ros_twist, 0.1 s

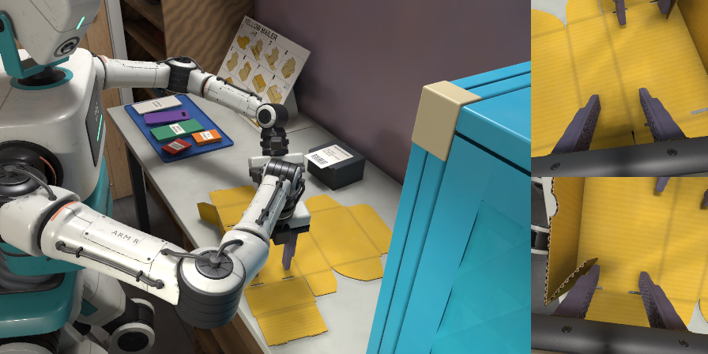R 463 -105 24, -2 14 -99, 99 12 0, 60. L 519 40 19, 0 -51 -86, -100 0 0, 60. Base. Camera 285 -853 780, 17 81 -56, 98 -19 2

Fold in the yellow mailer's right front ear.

right_twist: {linear: {x: 0.064, y: -0.125, z: 0.000}, angular: {x: 0.00, y: 0.00, z: 0.00}}
right_gripper: {position: 0.060}
left_twist: {linear: {x: 0.000, y: 0.000, z: 0.000}, angular: {x: 0.00, y: 0.00, z: 0.00}}
left_gripper: {position: 0.060}
cmd_vel: {linear: {x: 0.000, y: 0.000}, angular: {z: 0.00}}
